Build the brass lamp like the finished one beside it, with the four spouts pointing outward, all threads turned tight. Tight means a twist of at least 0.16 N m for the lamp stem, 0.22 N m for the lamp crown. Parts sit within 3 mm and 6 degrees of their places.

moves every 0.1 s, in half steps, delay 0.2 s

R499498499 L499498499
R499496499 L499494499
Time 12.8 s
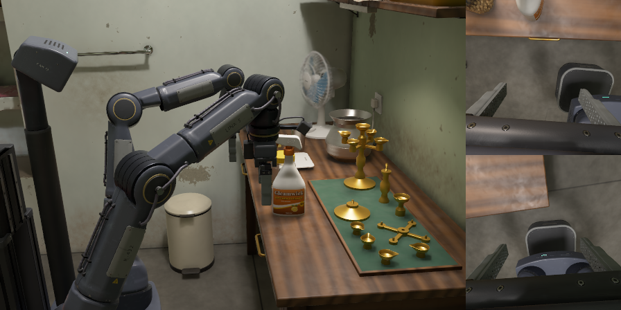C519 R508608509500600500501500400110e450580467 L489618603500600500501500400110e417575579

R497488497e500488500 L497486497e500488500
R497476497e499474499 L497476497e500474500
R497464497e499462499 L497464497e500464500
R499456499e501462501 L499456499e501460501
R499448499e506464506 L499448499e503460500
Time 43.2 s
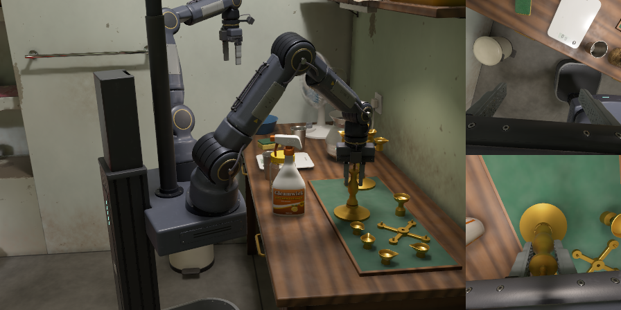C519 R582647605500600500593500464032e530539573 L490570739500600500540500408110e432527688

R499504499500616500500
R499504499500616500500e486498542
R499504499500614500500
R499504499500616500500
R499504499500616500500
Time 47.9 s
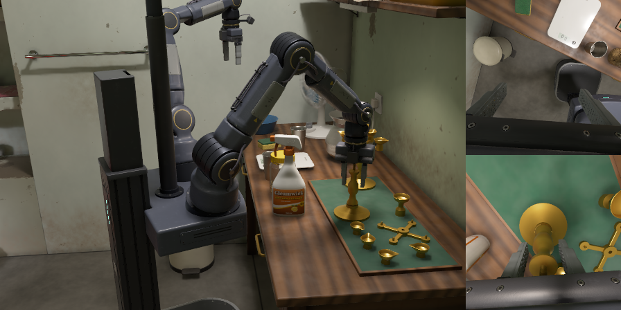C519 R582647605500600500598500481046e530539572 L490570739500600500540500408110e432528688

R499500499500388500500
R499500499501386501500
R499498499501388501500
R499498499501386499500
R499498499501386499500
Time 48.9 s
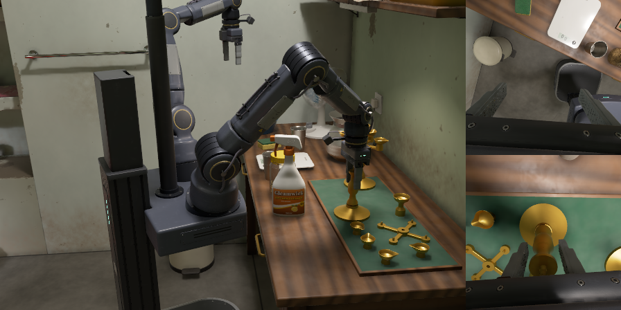C519 R582647605500600500462500592046e537545557 L490570739500600500540500408110e432528688

hold
hold
hold
R499500499500500500460
R499500499500500500460
R499498499500500500460
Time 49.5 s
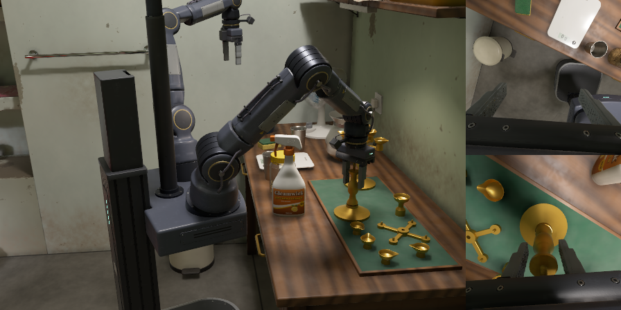C519 R582647605500600500436500577046e538546555 L490570739500600500540500408110e432528688

R497498500500500500461
R499498499
hold
R499498499500526500500
R499500499500572500500
R499502499500604500500e489484528
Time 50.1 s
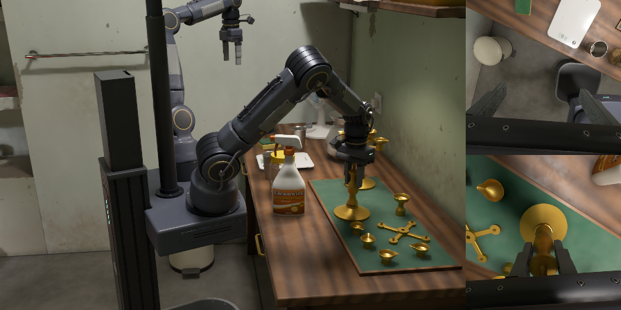C519 R582647605500600500438500578032e538546556 L490570739500600500540500408110e432528688

R499502499500612500500
R499502499500614500500
R499502499500614500500
R499502499500614500500
R499502499500612500500
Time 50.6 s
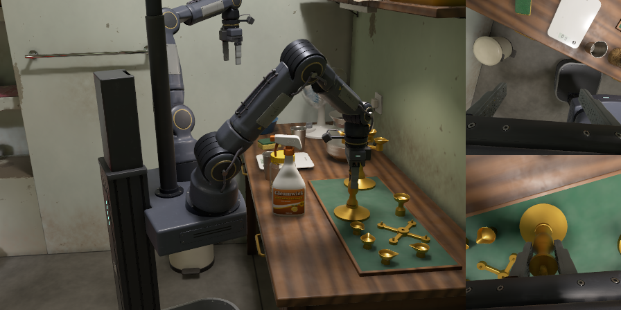C519 R582647605500600500531500595032e534542563 L490570739500600500540500408110e432527688

R499502499499614499500
R499502499499614499500
R499502499500612500500
R499502499500614500500
R499502499500614500500
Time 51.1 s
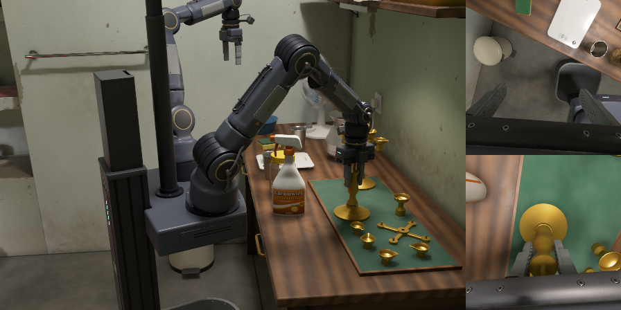C519 R582647605500600500598500518032e531540570 L490570739500600500540500408110e432527688

R499502499500616500500
R499502499499614501500
R497502497499614501500e487498544
R497502497500614500500
R497502497499616501500
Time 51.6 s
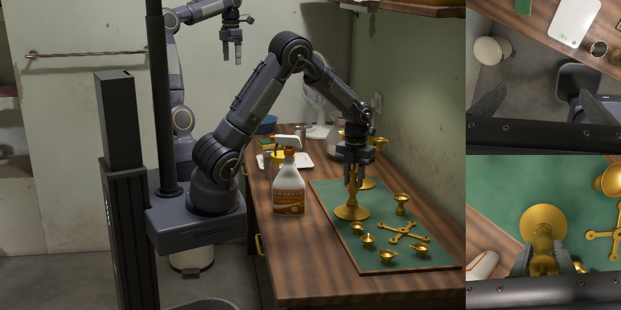C519 R582647605500600500562500422032e528538579 L490570739500600500540500408110e432527688

R499502499499616501500
R497502497500614500500
R499502499500612500500
R499502499500616500500
R499502499500614500500
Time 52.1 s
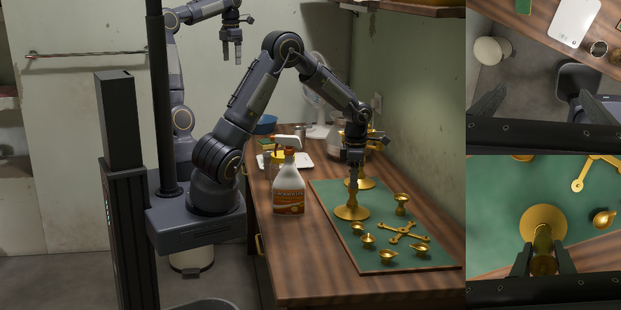C519 R582647605500600500460500408032e524538589 L490570739500600500540500408110e432527688

R499502499500612500500
R499502499500614500500
R499502499500612500500e486518554
R499502499500614500500
R499502499500614500500
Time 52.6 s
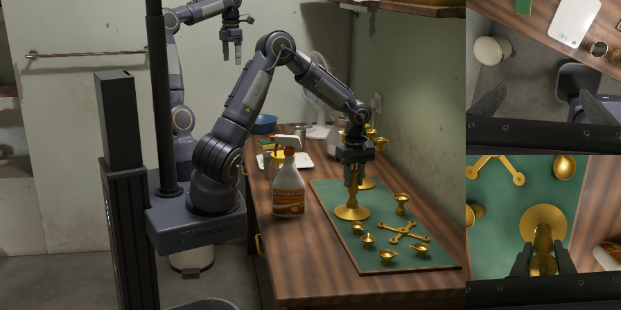C519 R582647605500600500400500493032e520541602 L490570739500600500540500408110e432527688

R499502499500614500500
R499502499500614500500
R499502499500590500500
R499502499500544500500
hold
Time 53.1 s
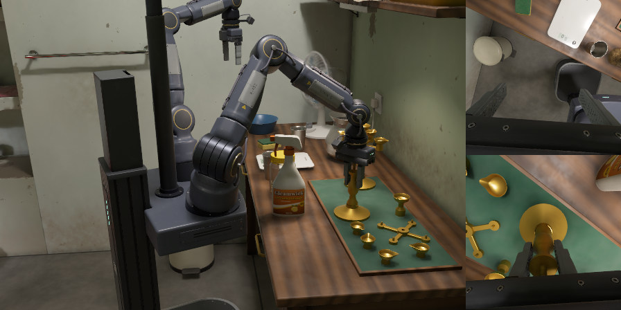C519 R582647605500600500444500583032e516547613 L490570739500600500540500408110e432527688

hold
R499502499500498500514
hold
hold
hold
hold
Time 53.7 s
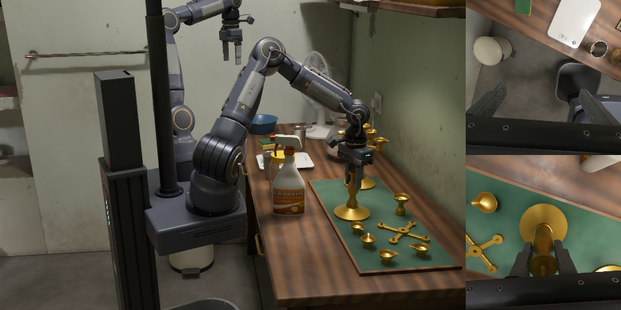C519 R582647605500600500454500589037e516547614 L490570739500600500540500408110e432527688

hold
R497500497500492500500
R499498499500452500500
R500496497500410500500
R500496497500390500500
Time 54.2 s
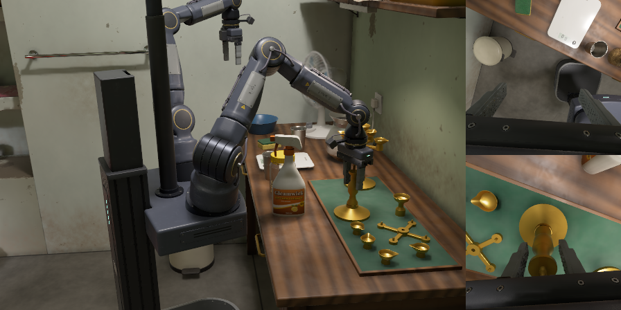C519 R582648605500600500441500580046e517546612 L490570739500600500540500408110e432527688

R499496499501386501500
R499498499501386501500
R499498499501384499500
R499500499501388499500
R499500499500388500500e514492463
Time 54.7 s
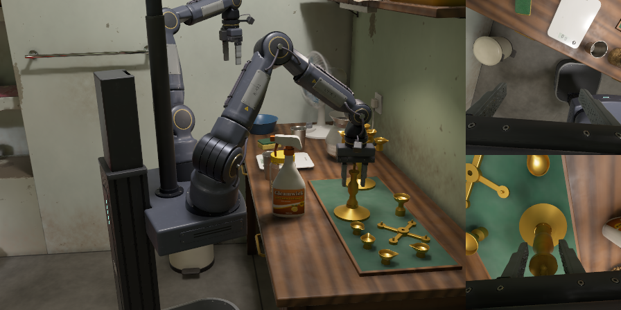C519 R582647605500600500401500486046e520540599 L490570739500600500540500408110e432527688

R500498497500388500500
R499498499500386500500
R497498497500386500500
R499498499500386500500
R499500499500386500500
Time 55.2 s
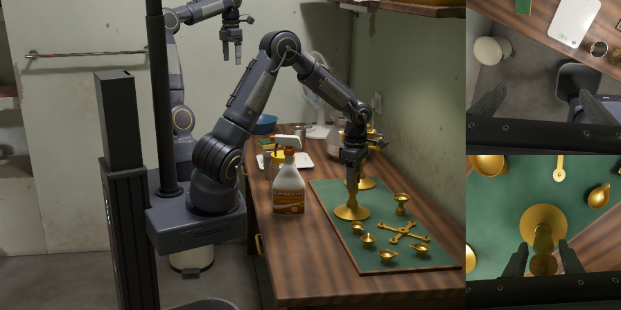C519 R582647605500600500465500406046e524538588 L490570739500600500540500408110e432527688

R499500499500390500500
R499498499500388500500
R499498499500386500500
R500498497500386500500
R499500499500384500500
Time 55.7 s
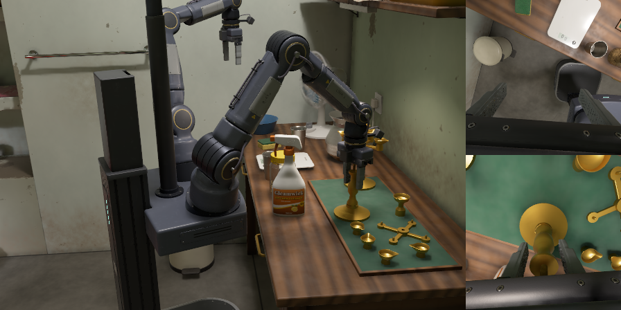C519 R582647605500600500566500425046e528538577 L490570739500600500540500408110e432527688

R499500499500386500500e513508476
R499500499500386500500
R499498499500388500500
R499498499500386500500
R499498499500388500500
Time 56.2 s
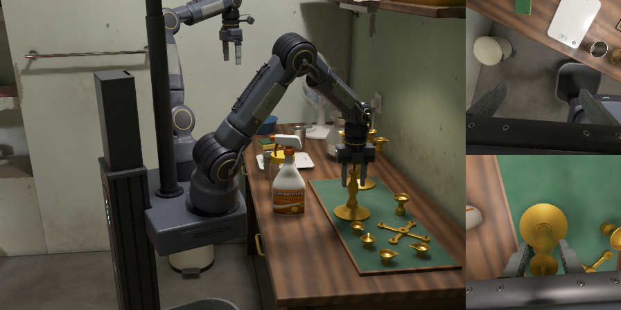C519 R582647605500600500597500524046e532540569 L490570739500600500540500408110e432527688

R499500499500388500500
R499500499500386500500
R499500499500386500500
R499498499500388500500
R499498499500386500500
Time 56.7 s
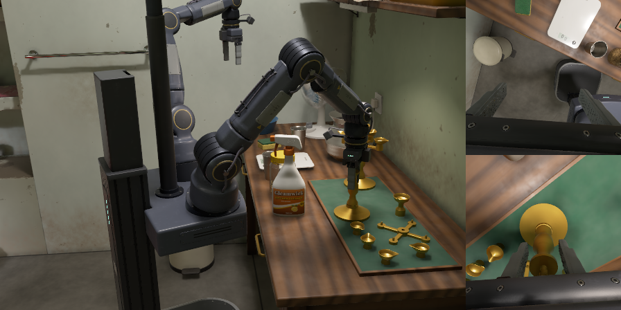C519 R582647605500600500525500597046e535543561 L490570739500600500540500408110e432527688

R499498499500388500500
R499500499501396501500
R499500499501436501500
R499500499500476500500
hold
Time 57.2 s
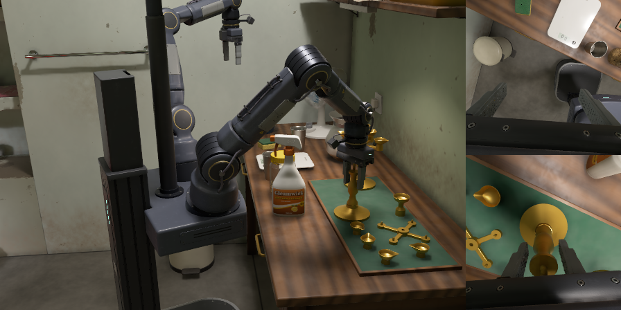C519 R582647605500600500438500578046e538547555 L490570739500600500540500408110e432527688

hold
R497498500
R497498500500500500460
R499498499500500500460
R499498499501500499460
R499500499501500499460
hold
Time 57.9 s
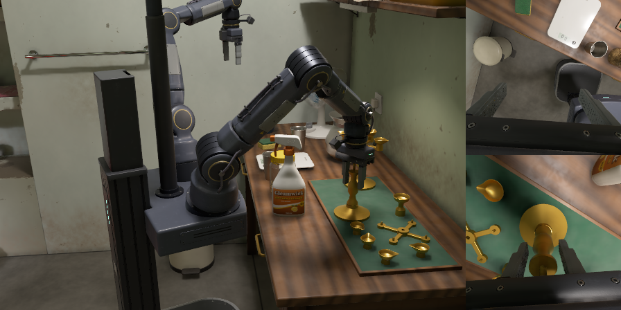C519 R582647605500600500436500577033e538546555 L490570739500600500540500408110e432527688

hold
R499500499500508500500
R499502499500550500500
R499504499500594500500e491488525
R499506499500612500500
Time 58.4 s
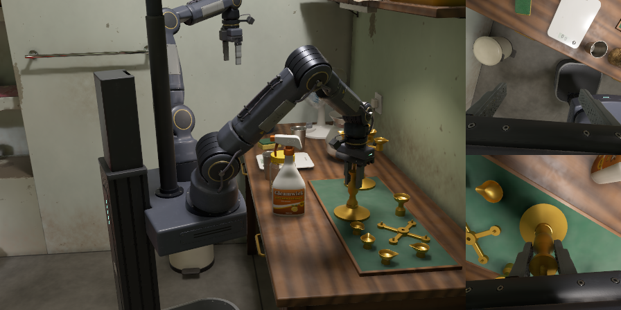C519 R582647605500600500449500586031e538546556 L490570739500600500540500408110e432527688

R499506499500618500500
R499508499500616500500
R499508499500618500500
R499508499500618500500
R499508499500616500500
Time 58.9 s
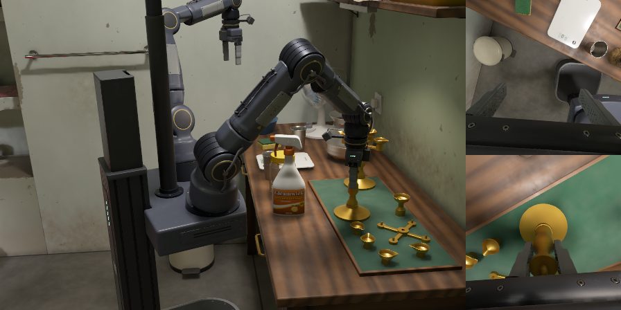C519 R582647605500600500552500585031e534542563 L490570739500600500540500408110e432527688

R499508499500618500500
R499508499500616500500
R497508497500620500500
R497508497500616500500e489494540
R497508497500618500500
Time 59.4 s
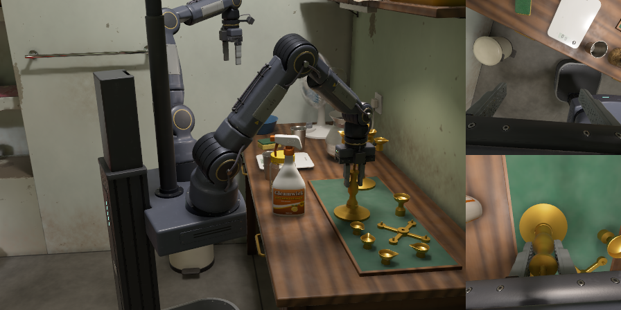C519 R582647605500600500600500493031e531540571 L490570739500600500540500408110e432527688

R497508497500618500500
R497508497500618500500
R497508497500616500500
R497508497500618500500
R497508497500616500500
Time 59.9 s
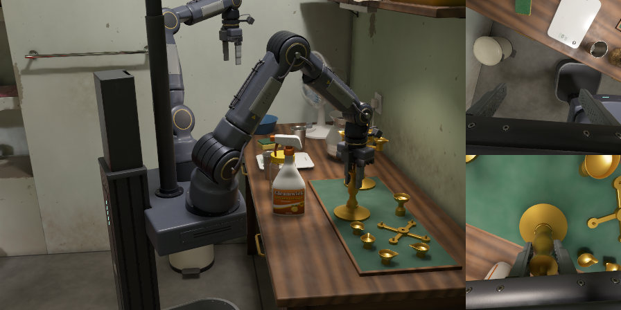C519 R582647605500600500538500408031e527538580 L490570739500600500540500408110e432527688

R497508497500616500500
R496508499500618500500
R496508499500620500500e486510554
R497508500500616500500
R497508500500618500500
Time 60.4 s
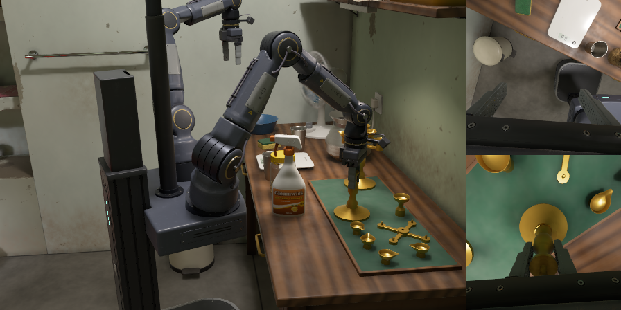C519 R582647605500600500435500424031e523539592 L490570739500600500540500408110e432527688

R497508500500610500500
R497506500500590500500
R499506499500566500500
R499506499500550500500
R499506499500546500500
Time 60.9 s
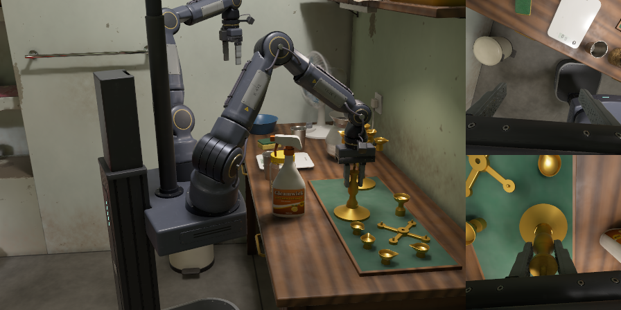C519 R582647605500600500400500503031e520541602 L490570739500600500540500408110e432527688

R499506499500540500500
R499506499500534500500
R499506499500522500500
hold
hold
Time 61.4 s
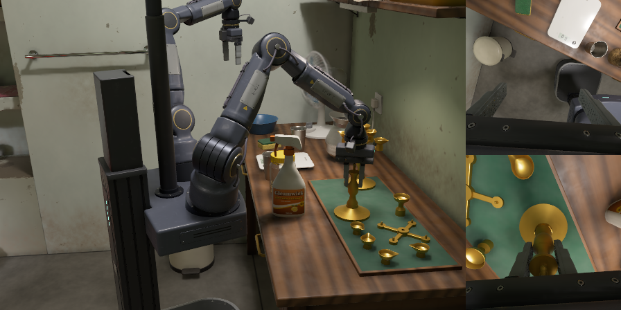C519 R582647605500600500406500533032e519543605 L490570739500600500540500408110e432527688

R499506499500504500518
hold
hold
hold
hold
hold
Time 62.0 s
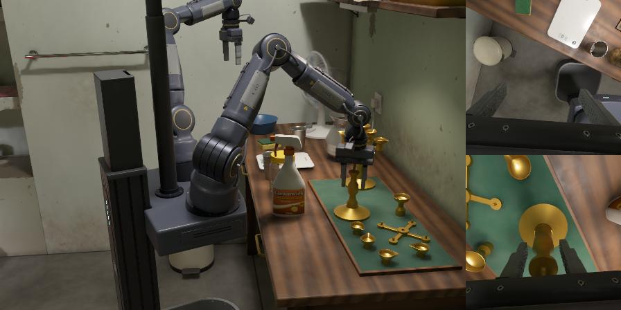C519 R582648605500600500406500534050e519543606 L490570739500600500540500408110e432527688

hold
R499468499500500500507
R499436493500498500500
R497418469500490500500
R499426439500482500500
R506460412500478500500
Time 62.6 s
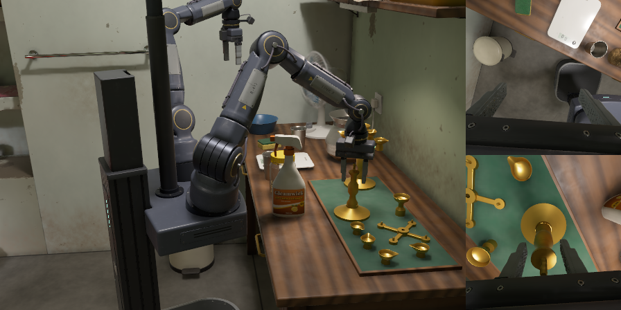C519 R582639604500600500406500533050e514538602 L490570739500600500540500408110e432527688

R517502398500478500500
R543538410500478500500
R567560434500478500500
R579572452500478500500
R584574462500478500500e591572495
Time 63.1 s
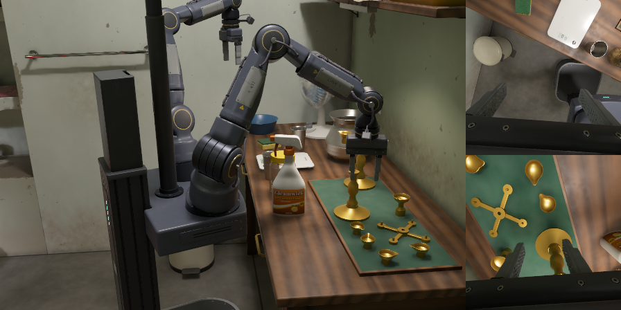C519 R588637582500600500401500513057e525539589 L489570739500600500540500408110e432527688

R578572468500478500500
R571570472501480499500
R550564482500488497500
R525552492500494497500
R510528499
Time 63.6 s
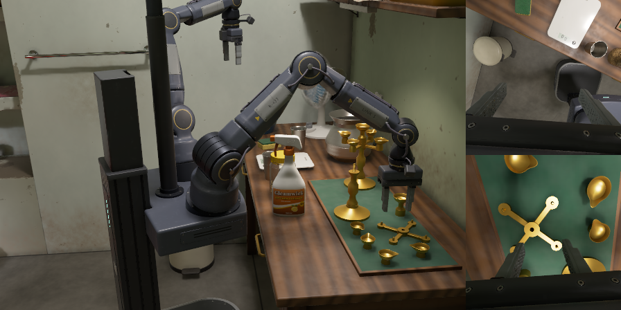C519 R609657572499600500400499494057e546558586 L490570739500600500540500408110e432527688

hold
hold
hold
hold
R499520499
R499538499
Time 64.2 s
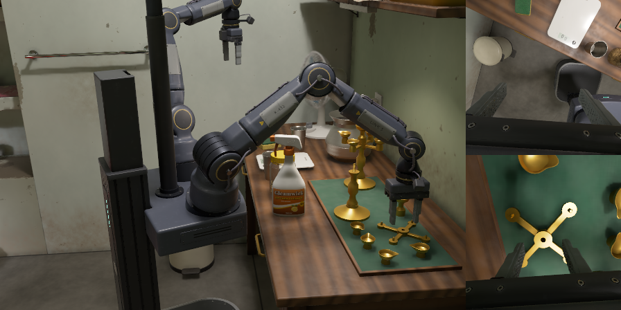C519 R611662572500600500400500492057e548560586 L490570739500600500540500408110e432527688

R499538499
R499528499
R499516499
hold
hold
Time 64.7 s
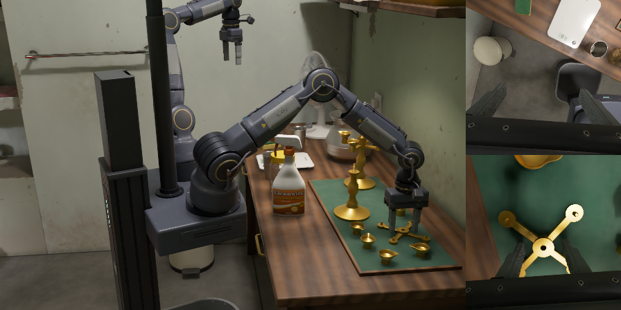C519 R611671571500600500400500492057e550565586 L490570739500600500540500408110e432527688

hold
R499498499500500500460
R499498499500500500460
R499498499500500500460
hold
R499500499500500500460
R497500500500500500460
hold
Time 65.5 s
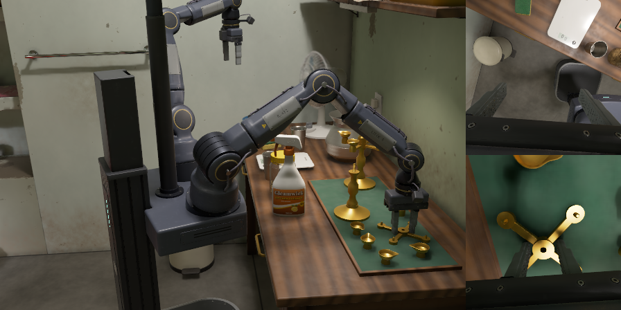C519 R611671571500600500400500492037e550565586 L490570739500600500540500408110e432527688

hold
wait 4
R499470499
R499440501
R493412507500506500500
R484400516500512500500
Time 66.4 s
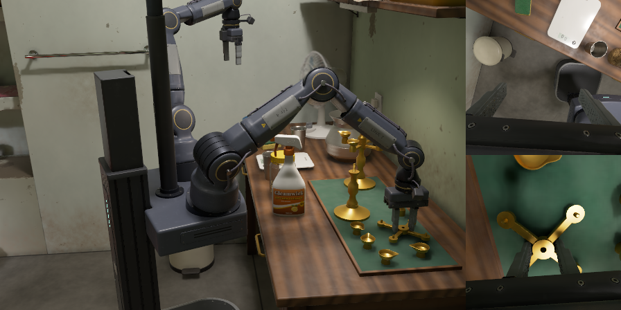C519 R611665572500600500400500492036e548561586 L490570739500600500540500408110e432527688

R477392523500514500500
R474394528500516500500
R472398531500516500500e449454517
R469398534500516500500
R459408544500516500500
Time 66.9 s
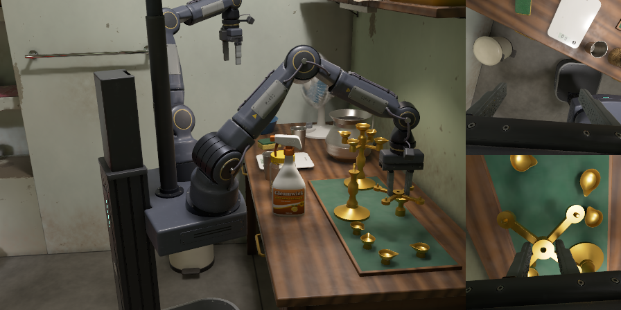C519 R606637578500600500400500506036e535546588 L490570739500600500540500408110e432527688

R449424554500514500500
R439452566500514500500
R432476576501514501500
R435496573500514503500
R439506566500512500500
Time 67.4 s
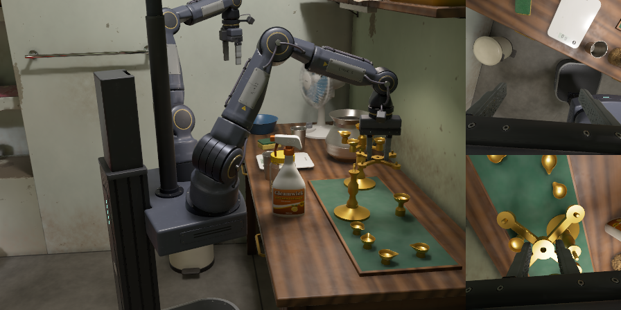C519 R591621594500600500402500520036e517536593 L490570739500600500540500408110e432527688

R459520544500508500500
R477530523
R492522506
R497506500
hold
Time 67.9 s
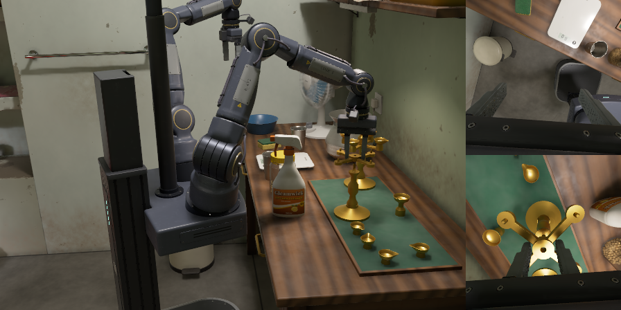C519 R582626605500600500404500526036e511535598 L490570739500600500540500408110e432527688

hold
R500502497500502500500
R500506497
R499508499
R499510499
R499510499
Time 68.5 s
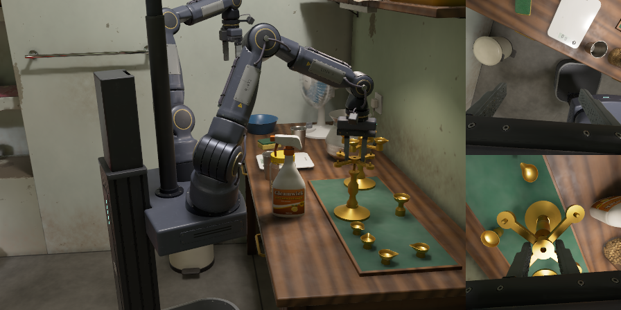C519 R582627605500600500404500527036e511535599 L490570739500600500540500408110e432527688

R499506499
R499502499
hold
hold
hold
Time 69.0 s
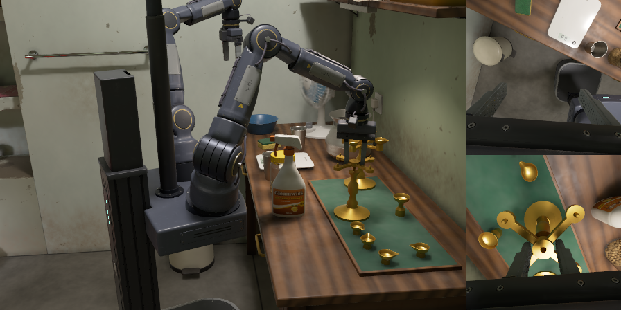C519 R582629605500600500404500527036e512536600 L490570739500600500540500408110e432527688

R499512499
R499526499
R499524499
R499514499
hold
hold
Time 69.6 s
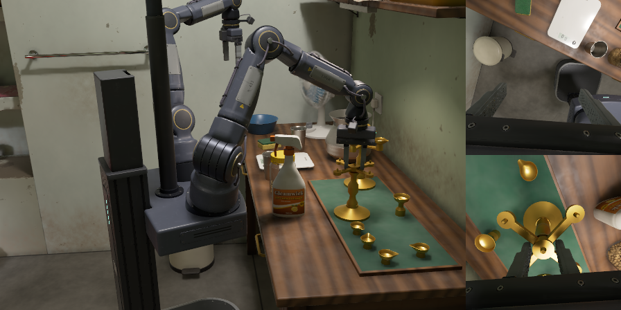C519 R582634605500600500404500527036e514537601 L490570739500600500540500408110e432527688

hold
hold
R499500499500500500518
hold
hold
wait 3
